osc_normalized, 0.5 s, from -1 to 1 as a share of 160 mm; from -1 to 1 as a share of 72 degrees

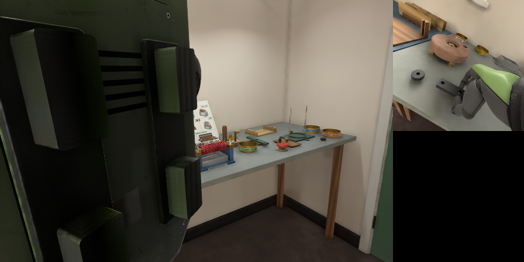R 585 -257 23, 9 13 -99, 87 -50 2, 10, tips 18 29 106, 18 64 108, 6 45 64, -10 43 57. Base. Camera -148 95 438, 50 -83 -25, -86 -50 -5

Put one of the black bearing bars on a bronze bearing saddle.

[-0.002, -0.017, 0.233, -0.001, 0.000, -0.015, 1.00, -0.003, 0.012, -0.007, 0.000, -0.007, -0.006, 0.000, 0.000, 0.000, 0.000, 0.003, -0.009, 0.000, 0.000, 0.000]
